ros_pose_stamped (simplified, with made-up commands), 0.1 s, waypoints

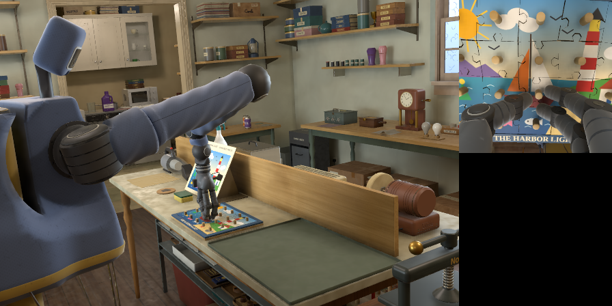R 667 139 42, -1 -1 -100, -20 -98 1, 11, tips 0 -16 176, 15 22 178, -15 12 177. Base. Camera -372 -1386 656, 60 78 -20, 78 -62 -8
pose: {position: {x: 0.6665, y: 0.1389, z: 0.0417}, orientation: {x: 0.995, y: -0.099, z: -0.006, w: 0.007}}
gripper: {position: 0.0106}
thumb: {thumb_x: 0.0000, thumb_y: -0.0159, thumb_z: 0.1763}
index: {index_x: 0.0152, index_y: 0.0224, index_z: 0.1778}
middle: {middle_x: -0.0152, middle_y: 0.0119, middle_z: 0.1769}
base: {forward: 0.0000, left: 0.0000, turn_left: 0.000}

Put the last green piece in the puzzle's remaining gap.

pose: {position: {x: 0.6646, y: 0.1373, z: 0.0625}, orientation: {x: 0.995, y: -0.099, z: -0.003, w: 0.010}}
gripper: {position: 0.0223}
thumb: {thumb_x: 0.0000, thumb_y: -0.0237, thumb_z: 0.1765}
index: {index_x: 0.0152, index_y: 0.0261, index_z: 0.1784}
middle: {middle_x: -0.0152, middle_y: 0.0199, middle_z: 0.1779}
base: {forward: 0.0001, left: 0.0000, turn_left: 0.001}
